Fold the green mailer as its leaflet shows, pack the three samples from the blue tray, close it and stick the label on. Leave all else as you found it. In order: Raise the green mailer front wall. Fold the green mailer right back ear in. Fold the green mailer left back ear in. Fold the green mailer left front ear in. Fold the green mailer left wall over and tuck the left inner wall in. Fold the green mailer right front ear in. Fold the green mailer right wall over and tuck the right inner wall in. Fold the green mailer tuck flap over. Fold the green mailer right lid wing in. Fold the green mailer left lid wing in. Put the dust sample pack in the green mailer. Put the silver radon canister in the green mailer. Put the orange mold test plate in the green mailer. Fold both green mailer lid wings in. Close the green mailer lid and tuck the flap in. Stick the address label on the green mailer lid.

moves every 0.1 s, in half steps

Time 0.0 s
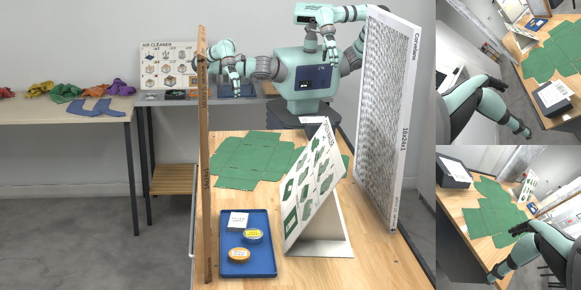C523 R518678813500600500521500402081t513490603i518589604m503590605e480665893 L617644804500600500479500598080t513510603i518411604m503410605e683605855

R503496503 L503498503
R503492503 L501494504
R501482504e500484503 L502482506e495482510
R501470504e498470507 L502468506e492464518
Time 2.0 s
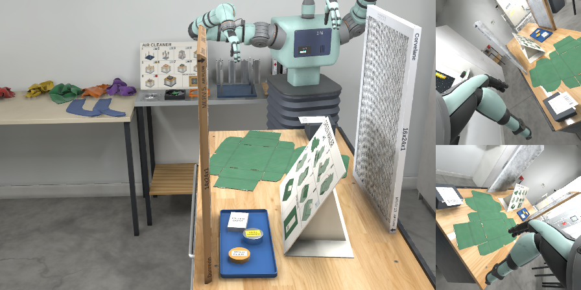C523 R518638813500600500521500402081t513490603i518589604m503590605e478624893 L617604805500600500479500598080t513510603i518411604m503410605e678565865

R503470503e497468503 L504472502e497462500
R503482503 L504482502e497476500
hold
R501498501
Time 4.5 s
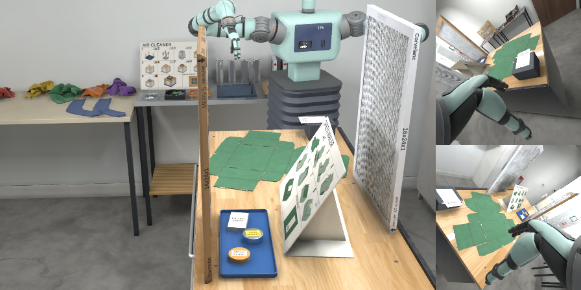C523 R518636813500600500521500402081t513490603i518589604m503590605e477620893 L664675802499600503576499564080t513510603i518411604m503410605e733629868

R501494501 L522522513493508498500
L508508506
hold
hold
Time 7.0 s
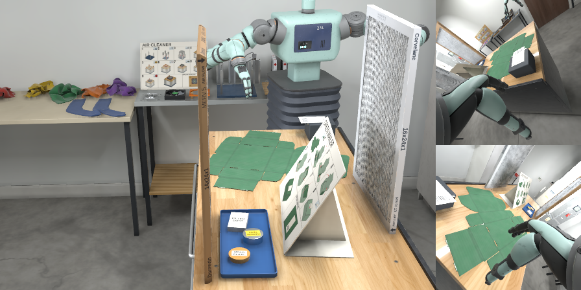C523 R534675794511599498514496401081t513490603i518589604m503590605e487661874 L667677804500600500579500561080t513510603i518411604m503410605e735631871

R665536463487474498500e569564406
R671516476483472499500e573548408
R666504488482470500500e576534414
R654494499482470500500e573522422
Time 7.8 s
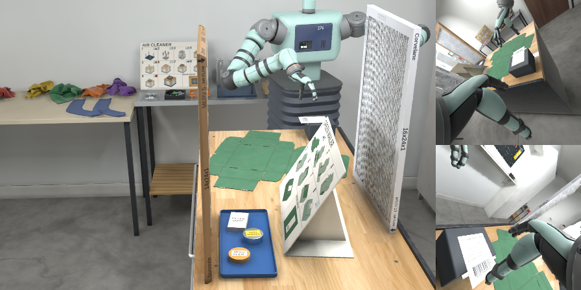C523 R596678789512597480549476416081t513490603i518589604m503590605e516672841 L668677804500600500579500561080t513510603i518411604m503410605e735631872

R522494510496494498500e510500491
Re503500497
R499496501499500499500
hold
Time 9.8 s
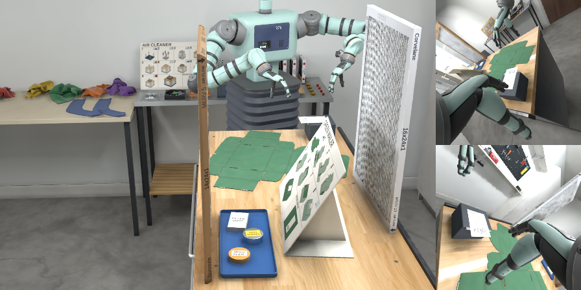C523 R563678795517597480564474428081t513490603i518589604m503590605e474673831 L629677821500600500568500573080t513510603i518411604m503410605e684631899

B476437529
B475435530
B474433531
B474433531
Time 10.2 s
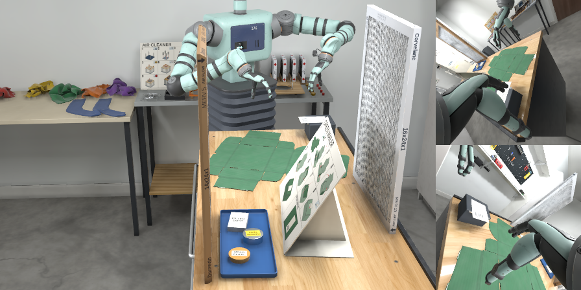C523 R543678795519597482570474434081t513490603i518589604m503590605e451673823 L606677827500600500561500579080t513510603i518411604m503410605e653631910

B474433531
B474433532
B474433532
B475434531
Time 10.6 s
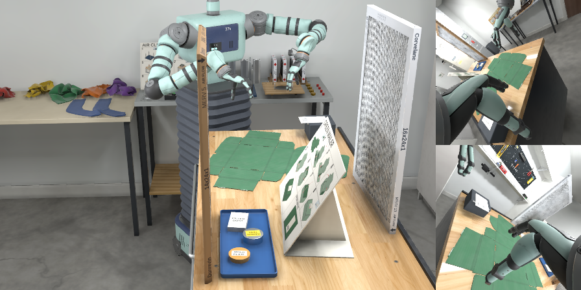C523 R522678793521597484577474441081t513490603i518589604m503590605e428673812 L582677831500600500553500585080t513510603i518411604m503410605e621631918

B475435530
B476437529
B477440528
B477442527
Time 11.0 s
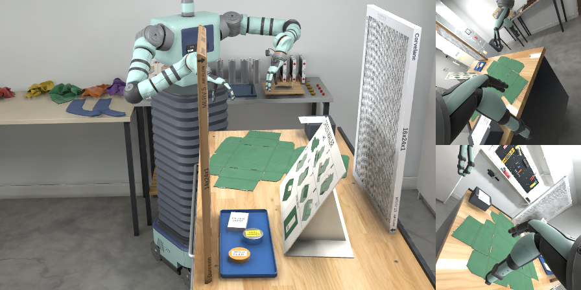C523 R503678790522597486582474448081t513490603i518589604m503590605e408673799 L558677833500600500545500589080t513510603i518411604m503410605e590631923

B478445525
B480448524
B481452522
B482456521
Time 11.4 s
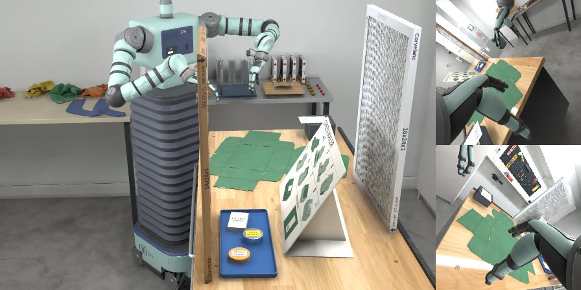C523 R487678785523597488585474454081t513490603i518589604m503590605e391673788 L539677832500600500538500593080t513510603i518411604m503410605e564631925

B484461519
B486465516
B488470514
B490475512
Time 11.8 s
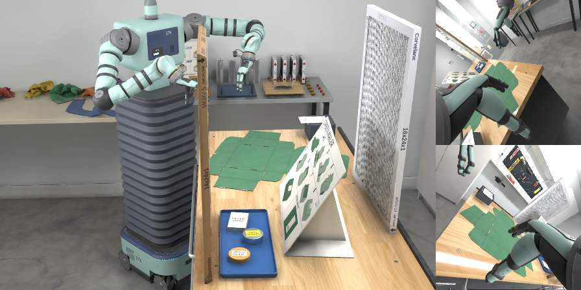C523 R476678782524597489587474459081t513490603i518589604m503590605e381673780 L526677832500600500533500594080t513510603i518411604m503410605e546631925

B492480510
B494485507
B496490504
hold
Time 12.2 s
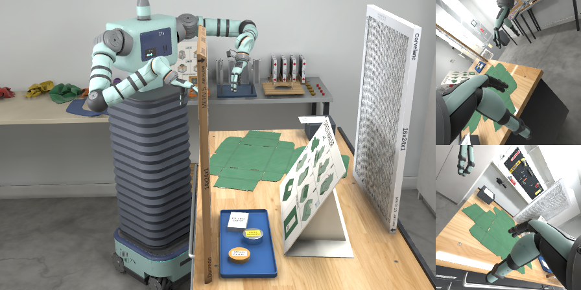C523 R472678780524597490588474461081t513490603i518589604m503590605e376673776 L520677831500600500531500595080t513510603i518411604m503410605e538631925

B500497502
B502492506
B504485511
B506479515
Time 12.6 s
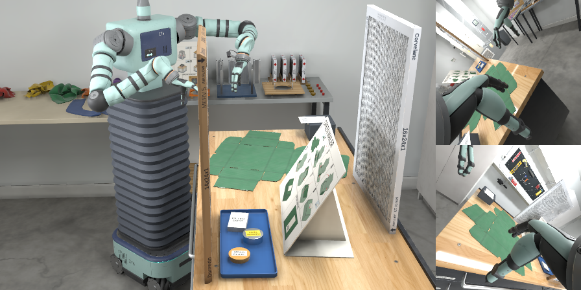C523 R473678780524597489589474463081t513490603i518589604m503590605e376673772 L521678831500600499529501596080t513510603i518411604m503410605e536631924

B507472519
B509466524
B510461528
B512455531
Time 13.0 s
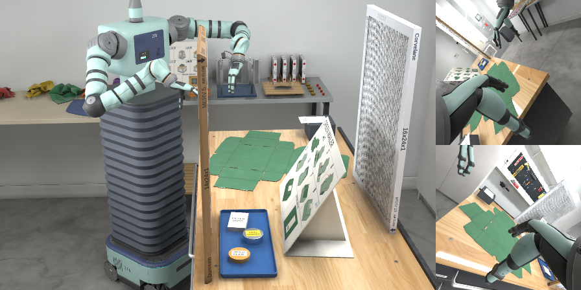C523 R472678769525597492591474469081t513490603i518589604m503590605e377673756 L516677824500600500522500597080t513510603i518411604m503410605e526631919

B513450535
B515447538
B516443540
B517438543
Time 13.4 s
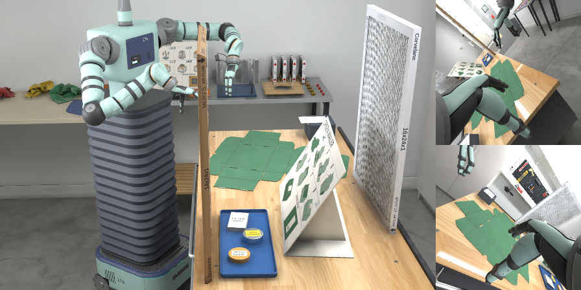C523 R475678755525597494594474480081t513490603i518589604m503590605e381673730 L512677815500600499511501599080t513510603i518411604m503410605e510631910

B518436545
B518434547
B519433548
B519432548
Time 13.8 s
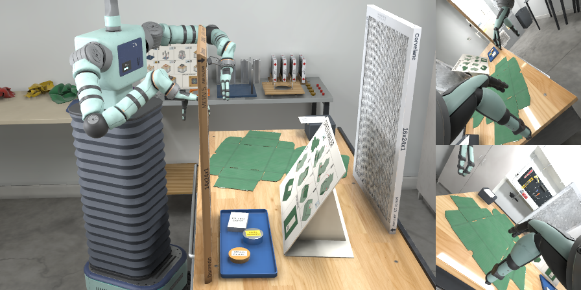C523 R479678737526597498596474494081t513490603i518589604m503590605e390673700 L507677801500600500496500600080t513510603i518411604m503410605e491631896

B519432548
B520432548
B520433547
B518435546
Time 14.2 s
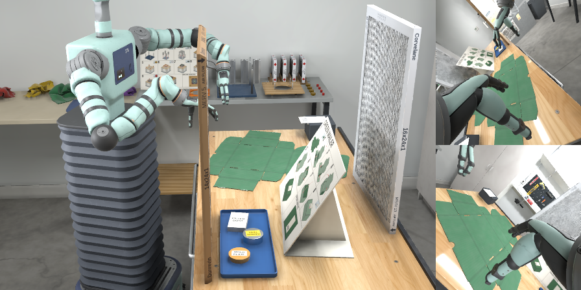C523 R486678719526597502596474508081t513490603i518589604m503590605e404673670 L505677787500600500482500598080t513510603i518411604m503410605e475631878

B517437545
B517440543
B516443540
B514447537
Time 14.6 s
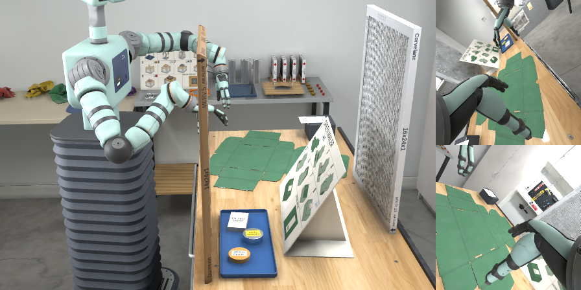C523 R495678705525597506594474521081t513490603i518589604m503590605e420673645 L504677774500600500469500595080t513510603i518411604m503410605e463631861

B513452533
B512458530
B510463526
B508468522
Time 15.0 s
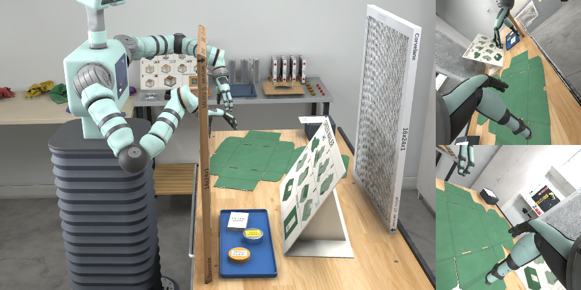C523 R503678695525597508592474529081t513490603i518589604m503590605e434673629 L505677765500600500460500592080t513510603i518411604m503410605e456631848

B506474518
B505481514
B503488509
B501494504
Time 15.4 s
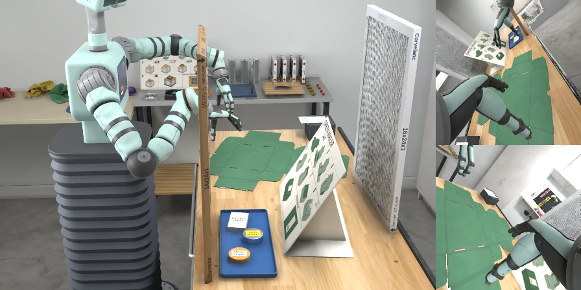C523 R506678691524597509591474533081t513490603i518589604m503590605e440673621 L505677761500600500456500590080t513510603i518411604m503410605e453631842

hold
hold
hold
hold
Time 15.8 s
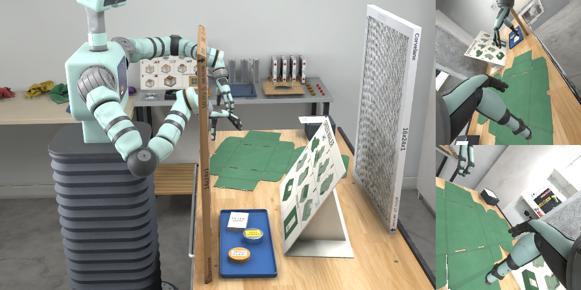C523 R506678692524597509590474534081t513490603i518589604m503590605e440673621 L505677762500600500456500590080t513510603i518411604m503410605e452631841

hold
hold
hold
hold
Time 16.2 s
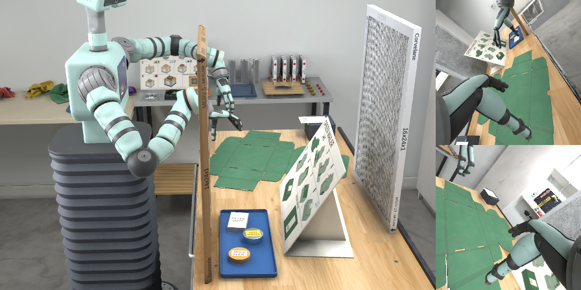C523 R506678691524597509591474534081t513490603i518589604m503590605e440673621 L505677761500600500456500590080t513510603i518411604m503410605e453631841

hold
hold
hold
R519514491500508494500t500501500i500499500m500499500 L524508506498486494500t500499500i500501500m500501500
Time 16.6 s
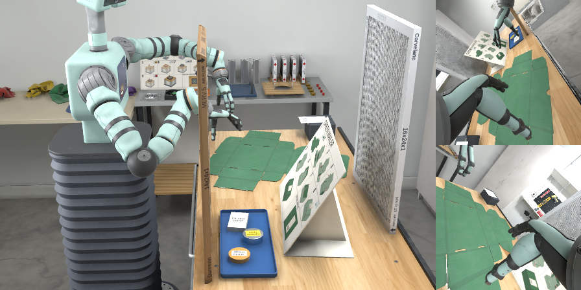C523 R506678691524597509591474534081t513490603i518589604m503590605e440673621 L505677762500600500456500590080t513510603i518411604m503410605e453631841

R541528483502514490500t500506501i500494501m500493500 L549518510494474487500t500494501i500506501m500507500
R549534480502516487500t500511501i500489501m500488500 L557522513492470485500t500488501i500511501m500512500
R549534480501518486500t500515501i500486501m500488500 L557522513492470485500t500485501i500514501m500512500
R546534480501518486500t500513500i500488500m500488500 L557524513492468485500t500488500i500512500m500512500
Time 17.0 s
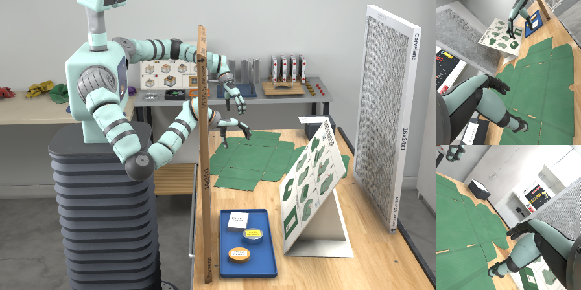C523 R517685687533594507591466522065t513500605i518578606m503579605e438677624 L518682764510599496438509578064t513499605i518422606m503421605e453636840

R546534480502518487500t500511500i500489500m500488500 L557522513492468485500t500489500i500511500m500512500
R546534480502518487500t500504500i500498500m500498500 L557522513491468484500t500496500i500502500m500502500
R546534480501518486500t501517498i500490499m500494499 L557522513493468483500t501482498i500510499m500506499
R548534482501518486500t500504500i500497500m500496500 L559522512494468484500t500497500i500503500m500504500
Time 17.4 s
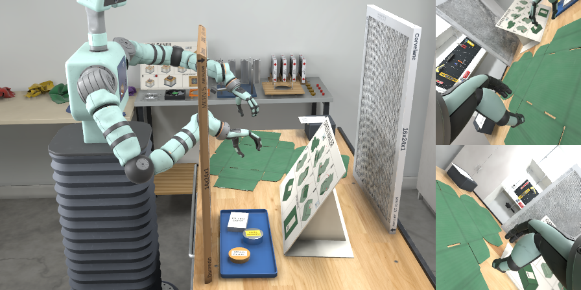C523 R528693683542591503590458510044t513512604i518568606m503570605e437682629 L531688767522597494423521561044t513487605i518432606m503430605e454643837

R549534480501518486500t501512498i500491499m500494499 L557524510492470485500t500488498i500509499m500506499
R549534480502518487500t500496500i500501500m500498500e510512529 L557524513492468485500t499505500i500499500m500502500
R548534482502518487500e512510529 L557522513494468484500
R542536484502516487500t499494501 L557522510493468483500t500506501
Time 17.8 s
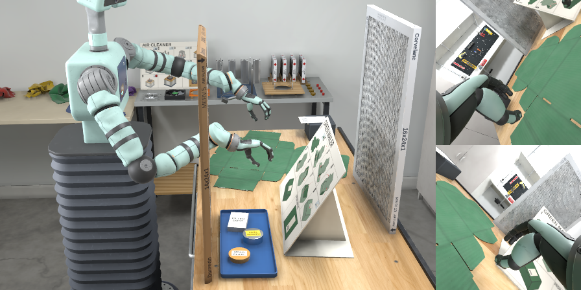C523 R539702678550586498586450497036t513516604i518564605m504565605e438685635 L545693770533594495414532540036t512484604i518436605m503435605e455654830

R532542488501512489500 L557524510493468483500
R517546493 L557524513494468484500
R504546496 L556524512492468485500
R499534499500502500500 L557522510492468485500
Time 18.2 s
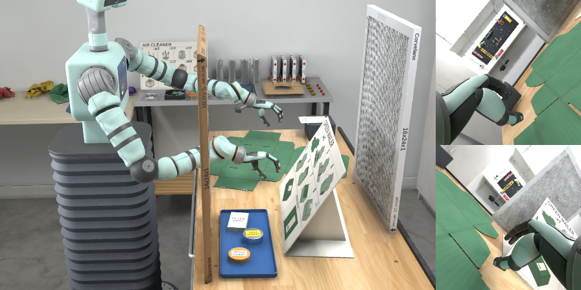C523 R545712676554584495584446493040t513513605i518565605m504565605e438687640 L559699773544590498411543517039t513487605i518435605m503435605e457665819

R499520499 L557522510494468484500
L552524510494468484500
R497500500t500499500 L544530507494470484500
Rt500498500 L531546505496480490500
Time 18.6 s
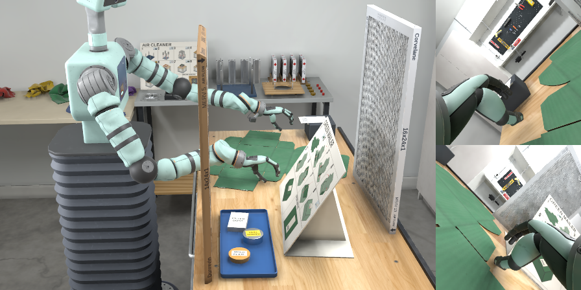C523 R544715676554584495584446492038t513515604i518565605m504565605e438688641 L571705775553585505415553494039t513487605i518435605m503435605e460670802

Rt500497500 L518558502499492496500
L507546502
Rt500496500 L499524499
hold
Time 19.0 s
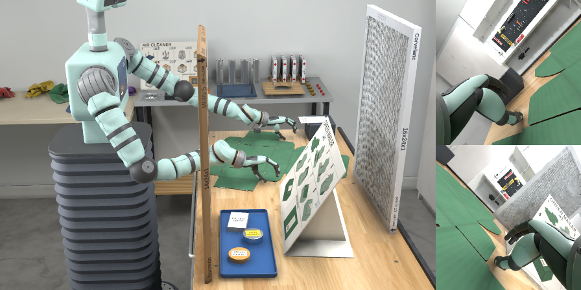C523 R544715676554584495584446492038t513515604i518565605m504565605e438688641 L574714776554584506417555491038t512485604i518435605m503435605e463669792

Rt500495500 L496502501
Rt499495501 Lt500504500
hold
R497500503t499495501 L497500503t500505500
R486500505 L486500505t500506500
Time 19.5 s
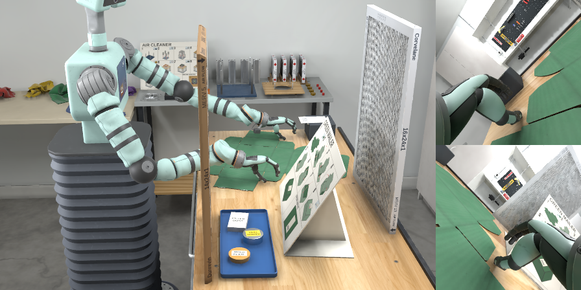C523 R544715676554584495584446492038t512515604i518565605m504565605e438688641 L573715776554584506417554491036t513484604i518435605m503435605e463669792

R474500507t500493500 L471500510
R473500506e483506493 L455498513t500508501e463532552
R477500504t500492500e488502495 L444498515
R481498506t500491500e490504498 L438500515t499508501
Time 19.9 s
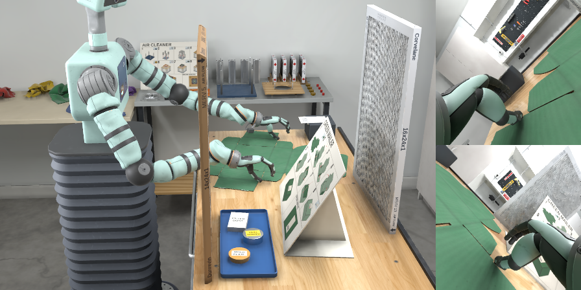C523 R540715677554584495583446492038t512515604i518565605m504565605e434689640 L565714778554584506417555491037t514485604i518435605m503435605e455676802

R483500505t500491500e489506499 L440502514t499508501
R483500505e489506499 L443502514
R483500505t500491501 L443502514t498509500
R484500506 L441502512t498509500
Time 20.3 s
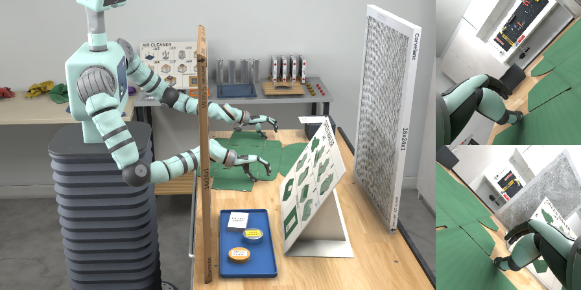C523 R536715678554584495583446492039t512514604i518565605m504565605e432691640 L553714780554584506417555491038t514485605i518435605m503435605e445682811

R484500506 L440502514
R483502505t501491500 L440502514t498509500
R483502507 L440504511t498509500
R483500507 L440504511e455512527
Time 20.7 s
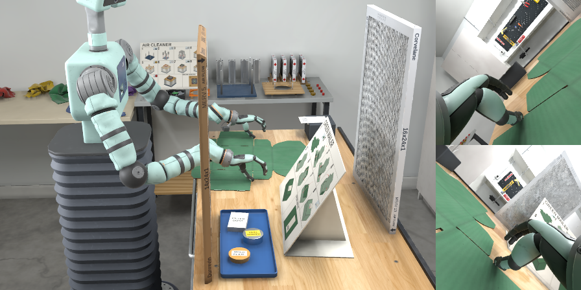C523 R533715680554584495583446492039t512514604i518565605m504565605e429692640 L540714783554584506417555491038t513486604i518435605m503435605e434687817

R484500506t501490500 L443502511t498510500
R488502505 L454502509
R491496505 L464496502t498510500
R497462511499496511500 L475462493500500497500
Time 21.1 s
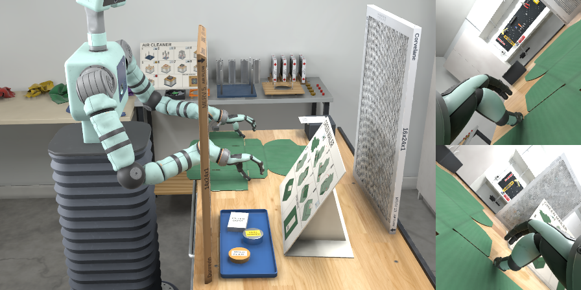C523 R531714681554584495584446492041t513512604i518565605m504565605e428693641 L531714784554584506417555491041t512488604i518435605m503435605e426688821

R497426521500490524500e540476488 L477424480502498493500
R483420542501486528500t500503500e547478501 L462414464502498490500t501497500
R470428559501486528500t500507500e541490528 L443420454502498490500t501493500
R464432567501486528500e541496549 L435424451500498492500t501493500
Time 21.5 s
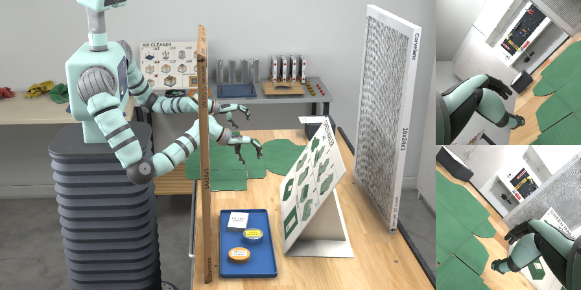C523 R527700690537593499593463500044t513509605i518565605m504565605e436689642 L523698777559580508420560490044t512492605i518435605m503435605e422691820

R464436567500488527500e542494562 L434424449500498492500e483520469
R470448556499490523500e535494557 L434426449502498490500t501498500e488520462
R479462540499492517500 L438428451502498490500e491520457
R489480518t499501500 L450442459502498493500
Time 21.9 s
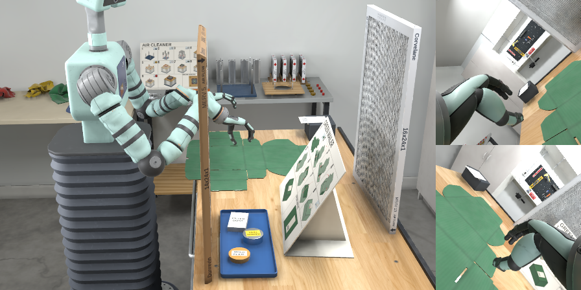C523 R520689702521598501598479507041t513512605i518565605m504565605e444688654 L509681767565576509425565489040t513488604i518435605m503435605e419695811

R496492504 L465458470
L478476482500500497500
hold
hold
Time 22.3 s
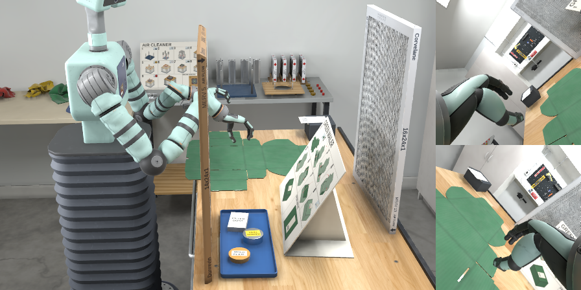C523 R520688703520598501598480508040t512513605i518565605m504565605e444688655 L505676762566574510427567489040t513488604i518435605m503435605e419697807

hold
hold
hold
R497496497 L499498496
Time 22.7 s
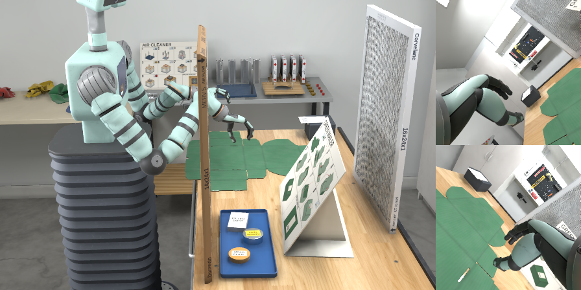C523 R520688703520598501598480508040t512513605i518565605m504565605e444688655 L505676763566574510426567489040t513488604i518435605m503435605e419697807

R496494498
R497496500
hold
hold
B499500500
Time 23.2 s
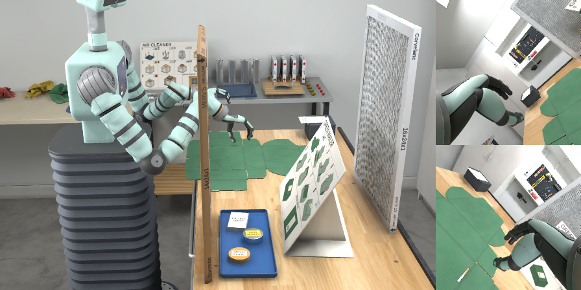C523 R520688703520598501598480508040t512513605i518565605m504565605e444688655 L505676762566574510426567489040t513488604i518435605m503435605e419697806

B491503499
B476507499
R489492502500500500500 B464511498
B460512498
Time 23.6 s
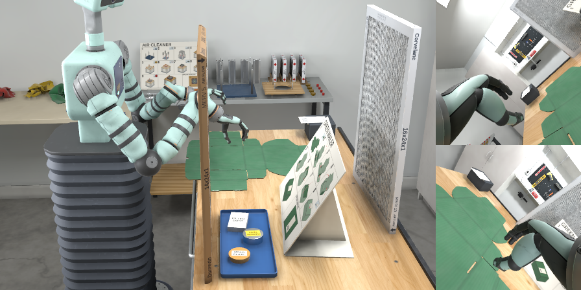C523 R513689704519598501598481507040t512513605i518565605m504565605e434688658 L498677764566575510426566490040t513488604i518435605m503435605e410697809

B465510498
B477506499
hold
hold
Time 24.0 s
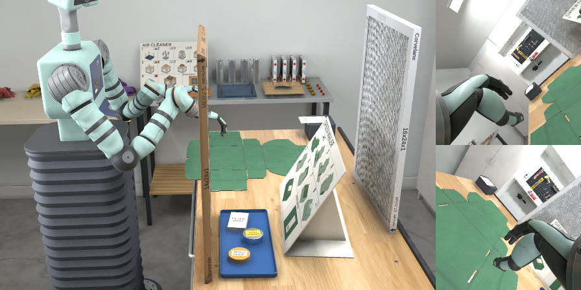C523 R497686708521598501598479507040t512513605i518565605m504565605e424688660 L482675768567573509427568490040t513488604i518435605m503435605e400697812

hold
hold
hold
hold
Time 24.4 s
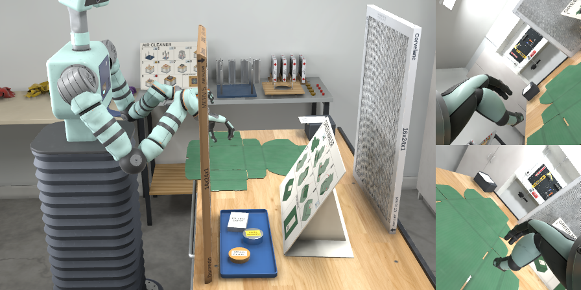C523 R502689707519598501598481507040t512513605i518565605m504565605e424688660 L487677766566575509426567490040t513488604i518435605m503435605e400697812

hold
hold
hold
hold
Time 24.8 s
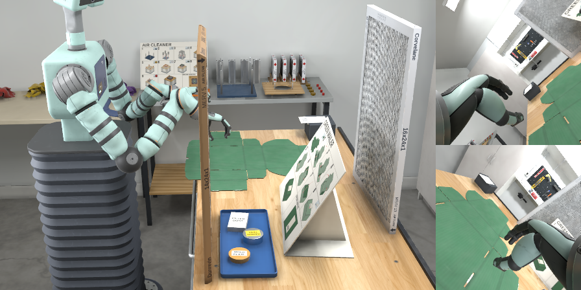C523 R500688707519598501598481507040t512513605i518565605m504565605e424688660 L485676767566574509426567490040t513488604i518435605m503435605e400697812

hold
hold
hold
hold
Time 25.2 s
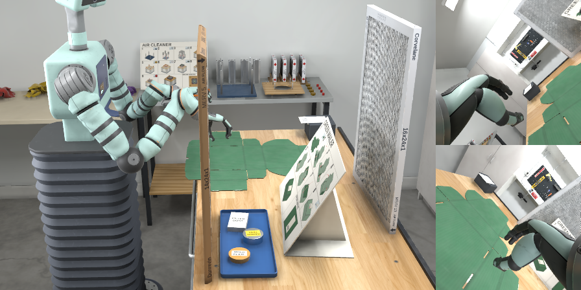C523 R500688707519598501598481507040t512513605i518565605m504565605e424688660 L486676767566574509426567490040t513488604i518435605m503435605e400697812

hold
hold
R507506505499486501500t500495500i500506500m500506500 L486516491500504497500
R511514509497470503500t500489500i500511500m500511500 L470532481500510494500
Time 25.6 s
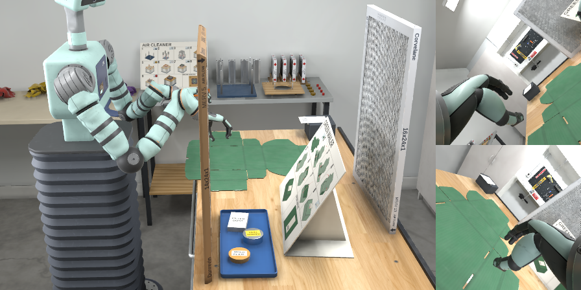C523 R501689708519598501598481511042t512512605i518567605m503567605e425687659 L485678766567574509427568491040t513488604i518435605m503435605e399697813

R512516511497466505500t500486500i500514500m500514500 L464536478499512493500
R511516512497466505500 L464538478499512493500
R511516512497466505500m500505500 L466538480500512494500
R512518511497466505500 L467538478500512494500e476494527
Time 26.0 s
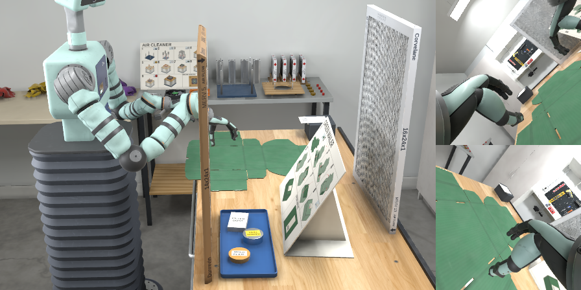C523 R504693710514599503592486537069t512499605i518580605m503580605e428683654 L477686761571570503430571497040t513488604i518435605m503435605e391697818

R515518511498466504500 L467540478500512494500e479494524
R515516511498466504500 L469540480500512494500e478494520
R513516512497466503500 L467538478499512493500e478496517
R512516511497466503500 L466538480499512493500e479496513
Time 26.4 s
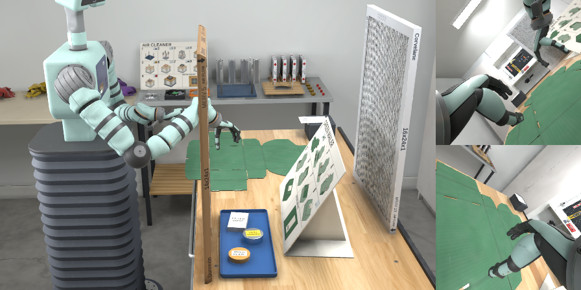C523 R508698713510599503580490560070t512498605i518580605m503580605e432679652 L471695756575566496434575503040t513488604i518435605m503435605e386696823

R512516511498466504500 L466538480499512496500e482496510
R512516511497466505500 L467538478499512496500e485496508
R512514511496466504500 L471540480499512493500e488496508
R512514511496466504500 L475542484500510494500e493498507
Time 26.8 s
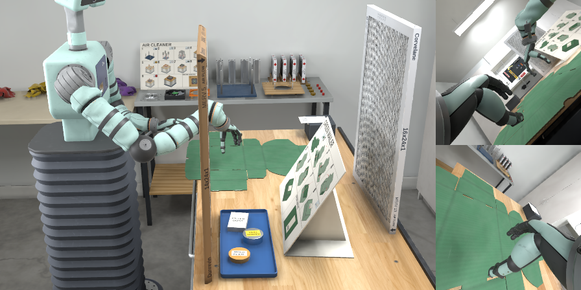C523 R510702715505600503561494579070t512498605i518580605m503580605e438674653 L464704751577563489438578509040t513488604i518435605m503435605e382695825

R512514511497466505500 L485546489500506497500
R511514509497466505500 L496550493
R507514507496466504500 L507548496
R507518507497470503500 L518544500
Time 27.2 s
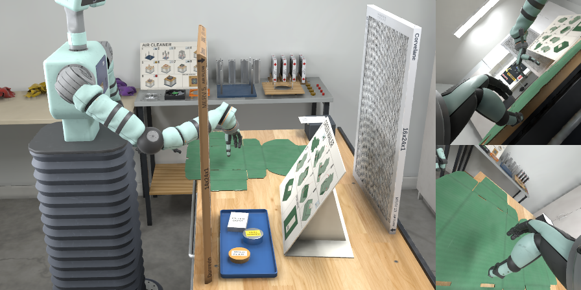C523 R513706717501600501539499592070t512498605i518580605m503580605e443669659 L463716749578562487439579510040t513488604i518435605m503435605e381696823

R508536509499480501500 L533528500
R509554508 L544512501
R504552504 L540502499
R499536501 L528498499e528496499
